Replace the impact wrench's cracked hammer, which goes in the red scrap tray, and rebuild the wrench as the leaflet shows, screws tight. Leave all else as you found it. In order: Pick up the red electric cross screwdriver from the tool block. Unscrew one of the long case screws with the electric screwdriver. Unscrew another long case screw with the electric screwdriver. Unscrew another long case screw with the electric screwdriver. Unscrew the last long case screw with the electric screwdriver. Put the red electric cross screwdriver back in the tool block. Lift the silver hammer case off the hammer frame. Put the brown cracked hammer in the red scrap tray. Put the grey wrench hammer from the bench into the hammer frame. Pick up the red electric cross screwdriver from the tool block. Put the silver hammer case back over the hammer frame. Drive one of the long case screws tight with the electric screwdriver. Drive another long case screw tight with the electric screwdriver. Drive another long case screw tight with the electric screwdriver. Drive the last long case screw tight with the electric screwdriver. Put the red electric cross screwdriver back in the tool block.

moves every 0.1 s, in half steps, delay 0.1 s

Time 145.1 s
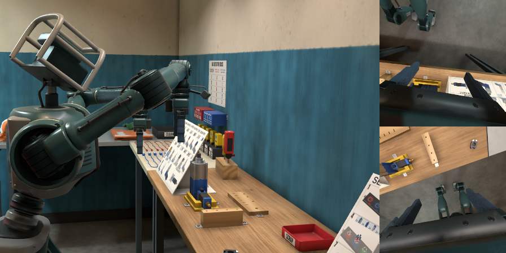C508 R488566605500600500513500401110e472522532 L449590680501600501486500599110e382544714

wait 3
L500500502498502500500
L501500504496502499500
L502500504494502499500e494512503
L502502504494504499500e494506501
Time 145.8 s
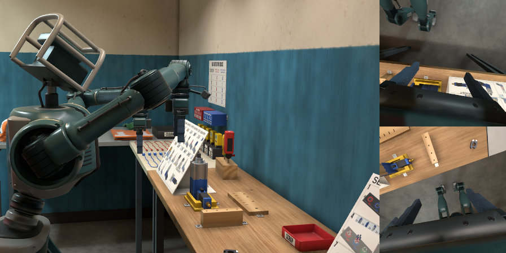C508 R488566605500600500513500401110e472522532 L449590681501600498487502599110e382546715

L502502504494506499500
L504502503492506497500
L506502503490508497500
L506502503489510495500e499528504
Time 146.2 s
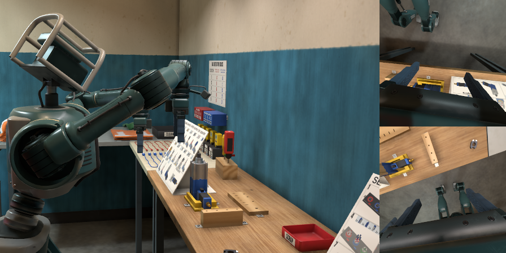C508 R488566605500600500513500401110e472522532 L450591681503600492492509599110e381549715

L508502501487512496500e501536506
L512502498487514496500e507532505
L514504496487516496500e511530505
L515504494487518496500e513534506
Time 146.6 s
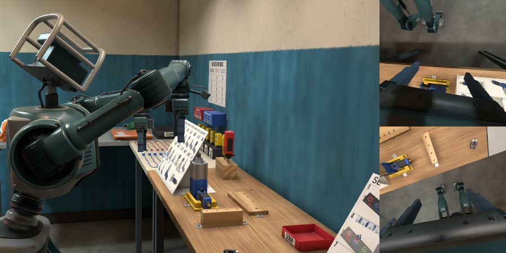C508 R488567605500600500513500401110e472522532 L452591681505598482503518598110e382556716

L517502492487522494500e517532506
L521502489487524494500e523530503
L525500487487526494500e527530503
Re498498500 L526498485489528493500e533524502
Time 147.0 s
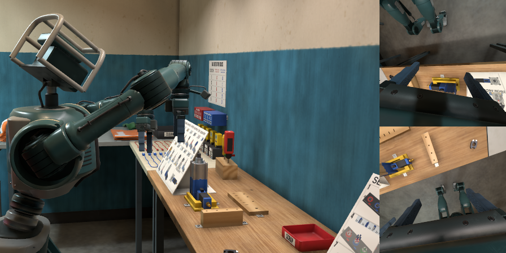C508 R488566605500600500513500401110e472522532 L456592679505596472520526594110e386563717

L526496483491530491500
L531490478493534491500
Re500500498 L531490476495534493500e548508500
L529490478497534492500e544498500
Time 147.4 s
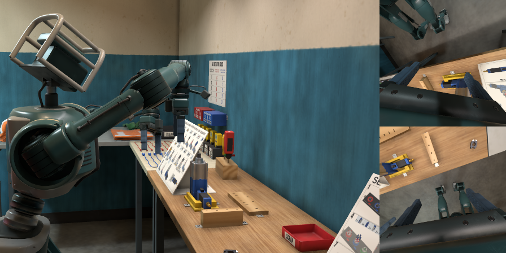C508 R488566605500600500513500401110e471522532 L462591675503594466542530586110e395566717

Re500500498 L530484480499534490500e542488497
Re500500502 L528482480501534492500e546486494
Re500500502 L528480482505534491500e543478492
L526478485507532493500e543474490
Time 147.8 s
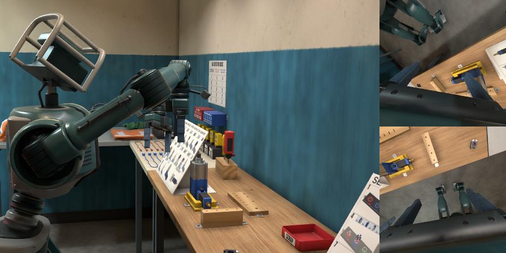C508 R488566605500600500513500401110e472522533 L469586671500594467566525571110e404563716

L525476487507532493500e541466489
L523474489509530493500e533464490
L521470493511528493500e529456488
L518470498513524494500e525452487
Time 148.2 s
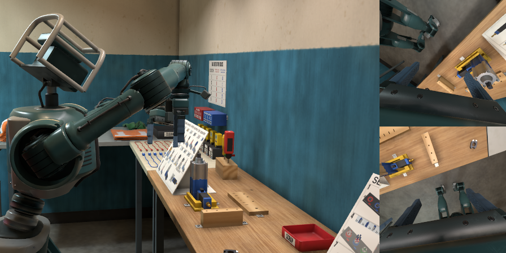C508 R488566605500600500513500401110e471522532 L474580669498597474581517556110e411555714

L516468502514522496500e520450485
L515470506514520496500e514454486
L511468509515518494500e510456487
L509468509516516496500e504458487
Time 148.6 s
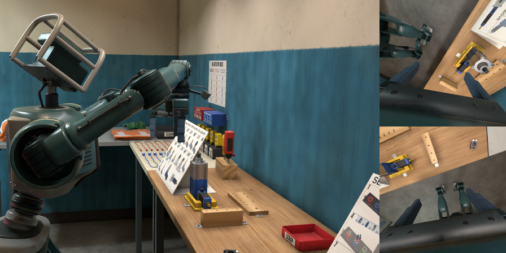C508 R488566605500600500513500401110e471522532 L476575670498599483588510547110e415545711

L507468511514514496500e502456486
L506470513512512496500e498460486
L504472514512510496500e496464488
L502474512512508498500e496468488
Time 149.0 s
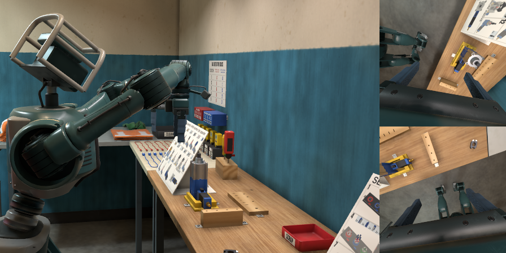C508 R488566605500600500513500401110e471522532 L477568673499600493592504539110e415537709

L501476510510506499500e496470488
L501480510508504499500e495476491
L501484510506504499500e495482493
L499488508504502499500e497486494
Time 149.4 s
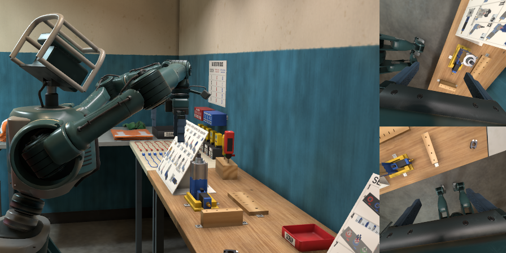C508 R488566605500600500513500401110e471522532 L478564675500600499593501536110e414532707

L499492504
L500496502502500498500
hold
hold
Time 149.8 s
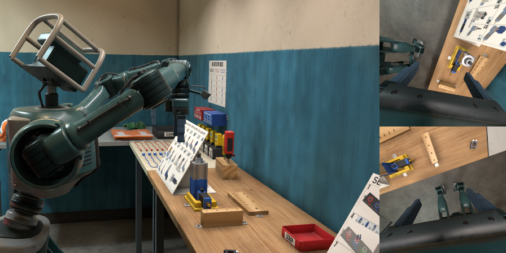C508 R488566605500600500513500401110e471522532 L477563675500600500593500536110e413531706

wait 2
B501503499
B503507498
B504511497
B505514496
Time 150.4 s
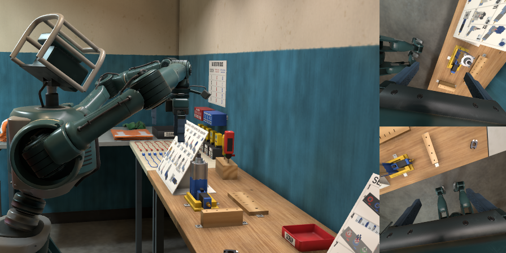C508 R488566607500600500512500401110e472522535 L478563677500600500594500535110e415531709

B506517494
B508520493
B509524492
B510527492
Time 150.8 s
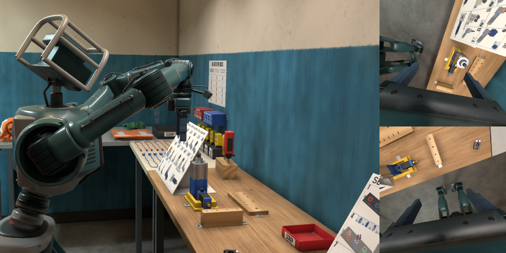C508 R491566614500600500510500401110e473522541 L482563684500600500594500533110e419531717

B511529491
B512531490
B513533489
B514536489
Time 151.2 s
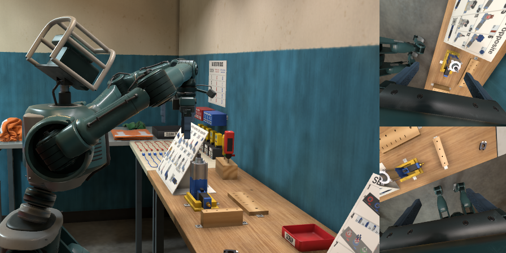C508 R495566623500600500508500400110e475522552 L488563693500600500595500531110e426531729

B514537489
B514538488
B515539487
B516540487
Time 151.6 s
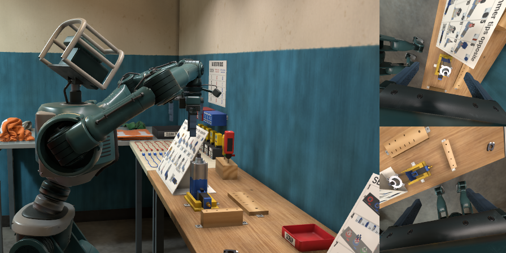C508 R501566637500600500504500400110e478522566 L496563708500600500596500527110e435531744

B516541487
B515541487
B515540487
B515539488
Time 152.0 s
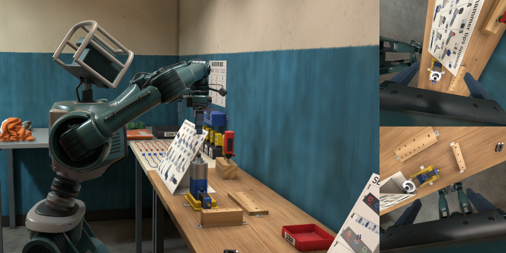C508 R506566649500600500501500400110e482522580 L504563720500600500597500524110e446531760

B515539488
B515538488
B514536488
B513534489
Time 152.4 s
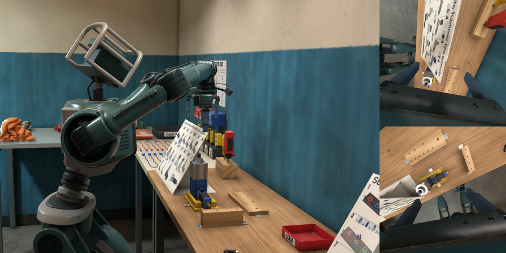C508 R513566661500600500497500400110e486522593 L513563732500600500598500521110e456531774

B512532490
B511530491
B510527492
B509524492
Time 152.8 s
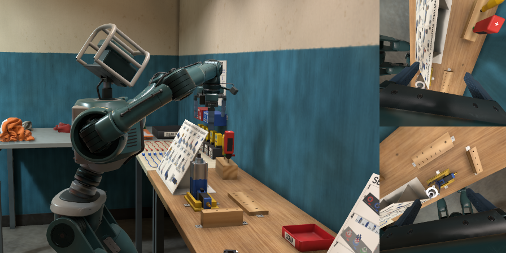C508 R518566671500600500494500400110e489522604 L521563742500600500598500518110e465531786

B508521493
B507518494
B506515495
B504511496
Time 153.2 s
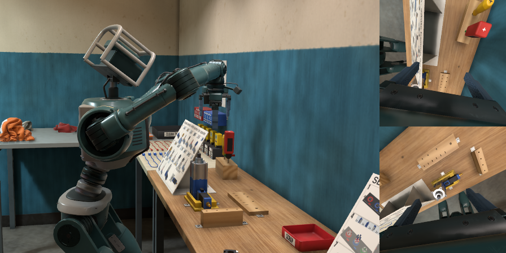C508 R522566678500600500492500400110e492522610 L526563748500600500599500516110e470531792

B503508498
hold
hold
hold
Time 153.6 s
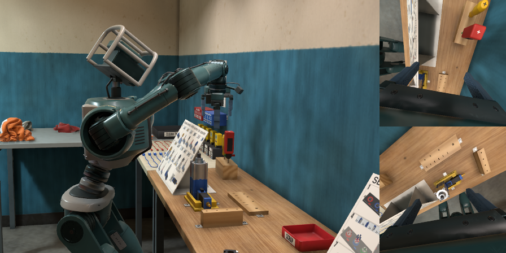C508 R524566680500600499492500400110e492522612 L528563751500600500599500515110e472531794

hold
hold
hold
R500502500506488481480 L515510524500500500460
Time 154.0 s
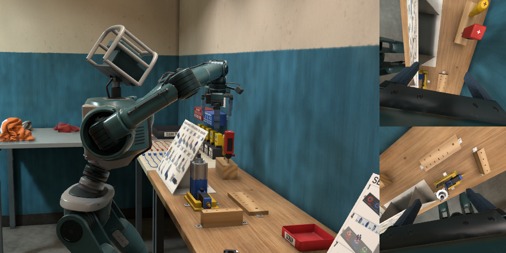C508 R523566680500600500492500400110e492522612 L528563750500600500599500515110e472531794

R502504500511474460500 L533518550500500500460
R502504500516468450500 L544526573500500500460
R500502502516468450500 L549530580
R500502502516468452500 L553532584e506514503
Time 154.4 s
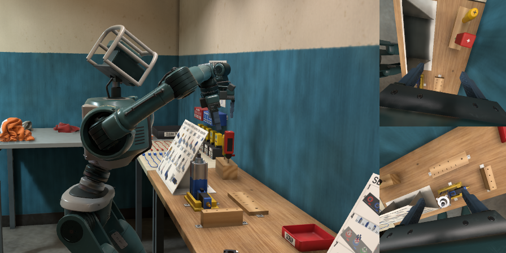C508 R524568680530595513514509401090e489521600 L536568764500600500599500515080e472535796

R500500502514468452500 L553532584e510510499
R500500500514468452500 L548528577e514508496
R498500500514468452500 L540524563
R496500502516468452500 L523514537
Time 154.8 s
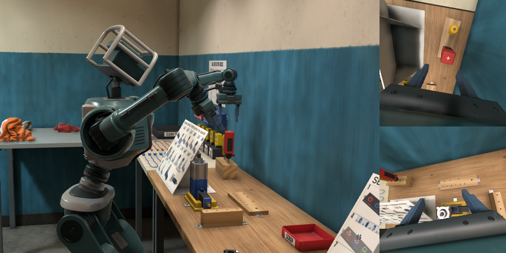C508 R523568680555577532540510409090e485523587 L545574780500600499599500515067e475537795

R496498502516468452500 L510504513502500500500
R494496503514468452500
R494496501512470454500
R494498501508480471500
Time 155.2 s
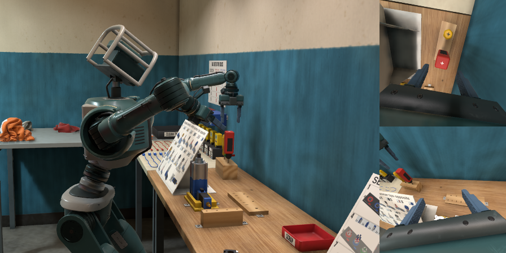C508 R522567680567551554562502422090e483531576 L546575781500600500599500515067e475538795

L500500500
hold
hold
L498528500
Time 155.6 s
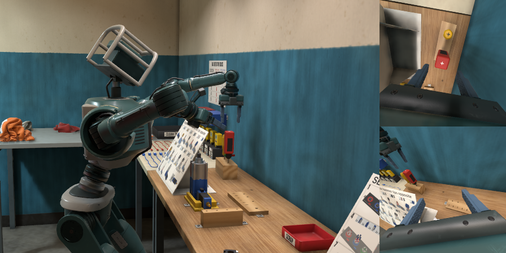C508 R521567681567547557565500424090e482533574 L546575781500600500599500515067e475538795

L496558501498502500500
L496584502
L498592502500502500500
L498592500e495524511
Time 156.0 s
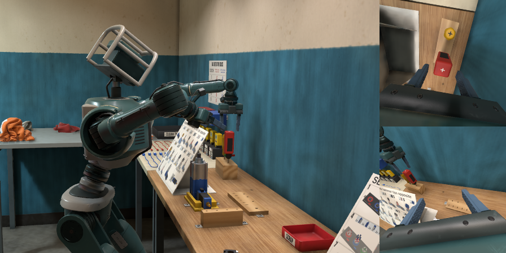C508 R521567681567547557565500424090e482533574 L546590782500600500599500514067e474544798

L498584498
L500568500
L500550500
L500526500
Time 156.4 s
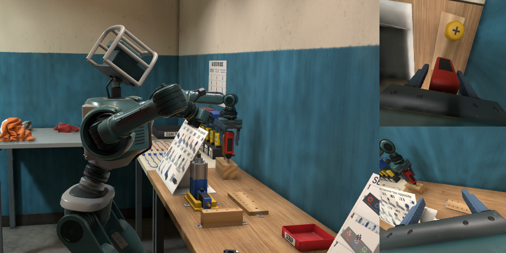C508 R521567681567547557565500424090e482533574 L546605781500600500599500514067e474548799

hold
hold
L500498500500500500460
L500500500500500500460
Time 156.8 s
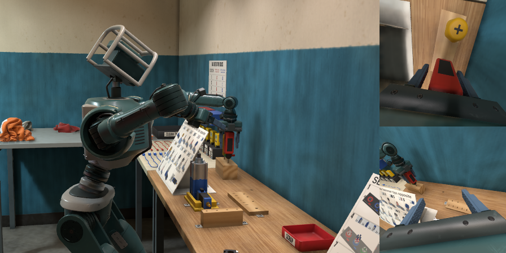C508 R521567681567547557565500424090e482533574 L546605781500600500599500514060e474548800

L500500500500500500460
L500500500500500500460
L500500500500500500460
L500500500500500500490
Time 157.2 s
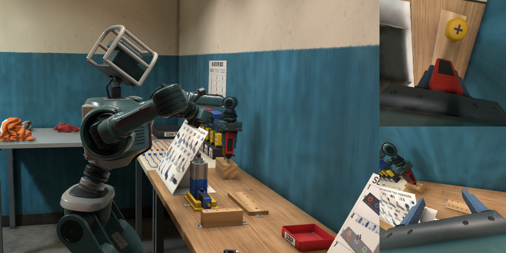C508 R521567681567547557565500424090e482533574 L546606781500600500599500514042e474548800

L500500500500500500490
L500500500500500500490
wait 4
L500464500
L500426500
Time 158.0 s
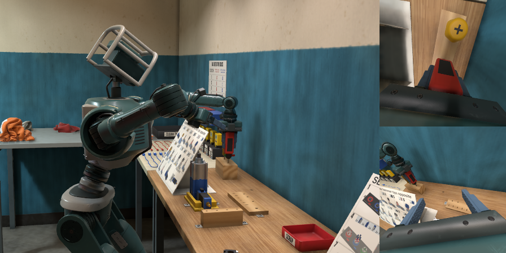C508 R522567681567547557565500424090e482533574 L546604782500600500599500514042e473548800

R500500500 L502404500
L499408494500502500500e502466488
L497424474500508500500e504464485
L491440449500516500500
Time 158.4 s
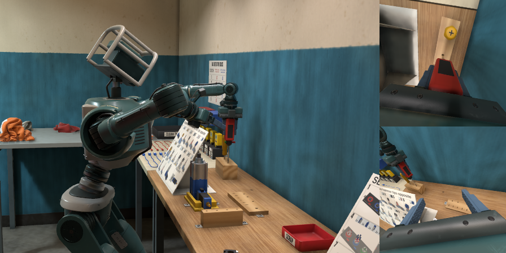C508 R522567681567547557565500424090e482533574 L545584778500600500599500510042e474542797

L486460421500524500500
L481472402500530500500
L482478393500534500500
L480478392500534500500e522472471
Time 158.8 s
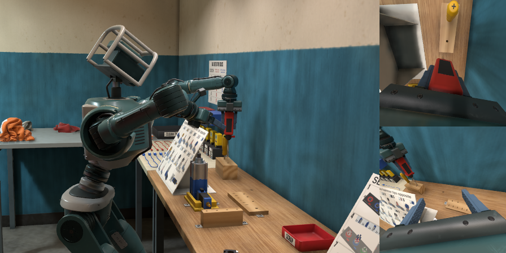C508 R522567681567547557565500424090e482533574 L543579761500600500600500491042e477538794

L480478392498534500500e524468467
L480476392498532500500e527468462
L480476392498532500500e531472458
L480478392500534500500e532472452
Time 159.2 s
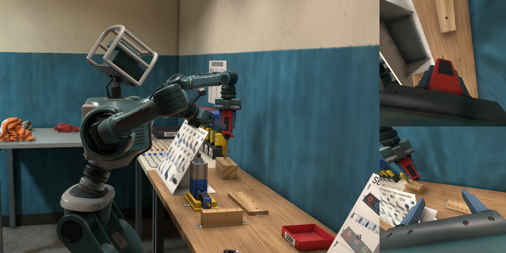C508 R522567681567547557565500424090e482533574 L539574738500600500595500468042e483531786

L480478392500534500500e533472445
L480476392500534500500e533472441
L480476394498534500500e532472437
L480476394498534500500e532474431
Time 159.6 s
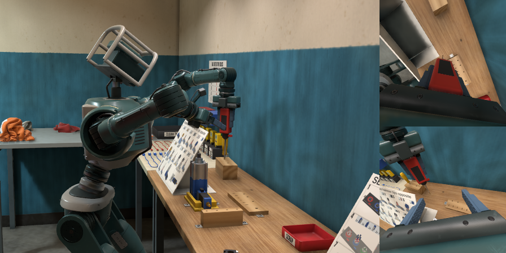C508 R522567681567547557565500424090e482533574 L535570715500600500584500446042e490525774

L480478392498532500500e529476426
L480478394500532500500e526480422
L484480407500528500500e521484429
L487484427498524500500e517488443
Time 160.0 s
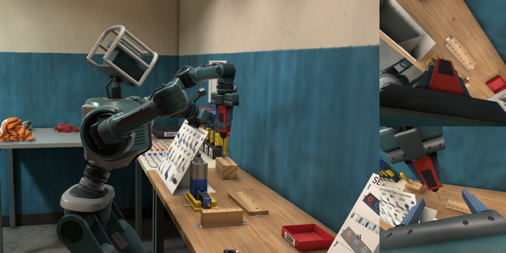C508 R522567681567547557565500424090e482533574 L532566694500600500569500428042e496521758

L493490459498514500500
hold
L500498500
hold
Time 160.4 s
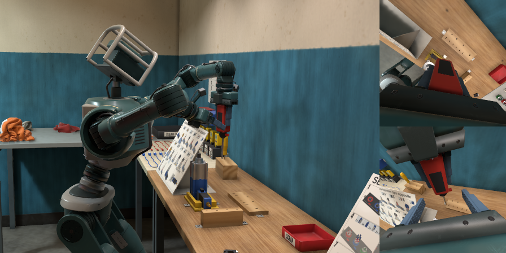C508 R522567681567547557565500424090e483533574 L531565688500600500565500424042e497520754

R502502502
R518516516
R536530532
R548540542
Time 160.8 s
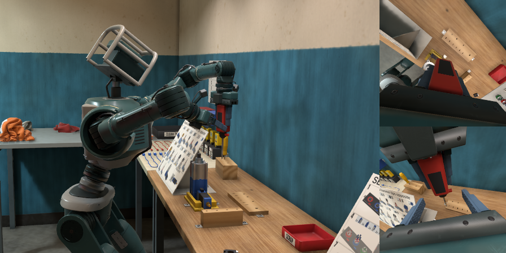C508 R525570684567548557565500424090e486535578 L531564688500600500565500424042e497520754

R544540545e540522545
R523526539e529512541
R500512532e520506534
R485502528e513498527
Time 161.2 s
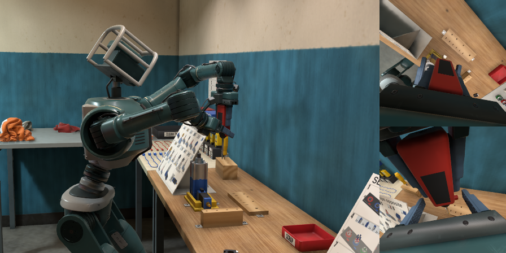C508 R531576692567548557565500424090e493538586 L531565689500600500565500424042e497520754

R481500525e511498525
R486498516e506496515
R494498503e500496502
R501494476e487496475
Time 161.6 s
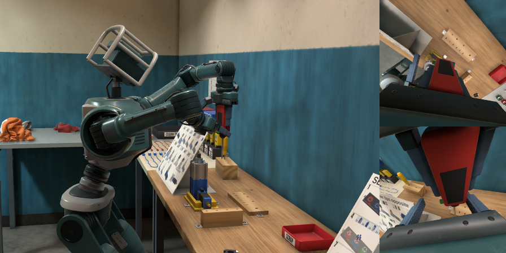C508 R528576695567547557565500424090e494537590 L531564689500600500565500424042e497520754

R502486451500500500486e472496451
R482476436500502502500e456484439
R453474433497504508500
R439488435489510524500
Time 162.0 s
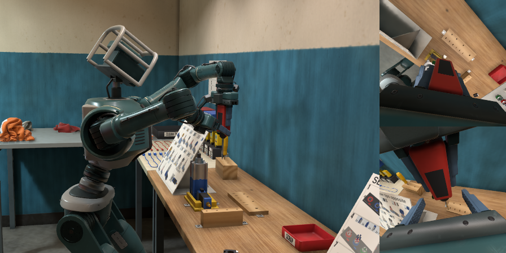C508 R524572684567549556564501423090e486534578 L531565688500600500565500424042e497521754

R440508437481516537500 L496496502
R440520437478518545500 L480486521
R437522435478518547500 L461472541
R435520436478520547500 L438466550e463484557
